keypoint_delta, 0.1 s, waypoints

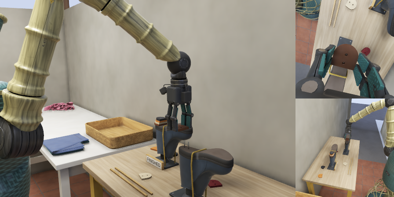R 112 280 1024, 0 100 0, 83 0 56, 56. Base. Camera 566, -1 17 99, 100 3 0

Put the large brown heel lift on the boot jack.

R520520475508500505492500495 B500500500
